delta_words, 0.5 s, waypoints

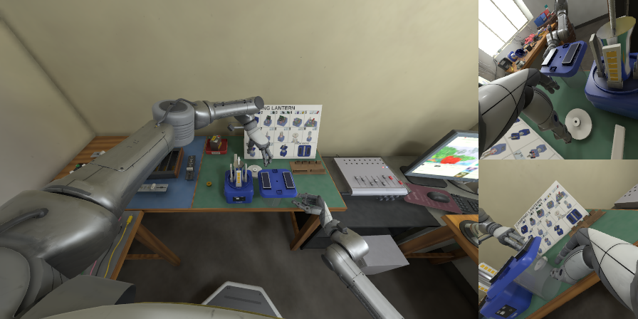R 243 611 351, -87 21 46, 47 0 88, 4, tips 16 36 134, 17 65 136, 7 47 80, -11 44 72. L 86 555 546, 0 100 -2, -75 1 66, 98, tips 9 6 134, 26 -108 135, 7 -107 136, -11 -43 71. Base. Head 8 46. Camera 683, 0 72 69, 100 0 0

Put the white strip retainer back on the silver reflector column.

R right 0 tipaway 0 close 1t499500500i500500500m500499499r500500500 L left 5 down 64 away 6 ccw 18 tipright 1 open 1t500500500i500500500m500500500r500500500 B500500500
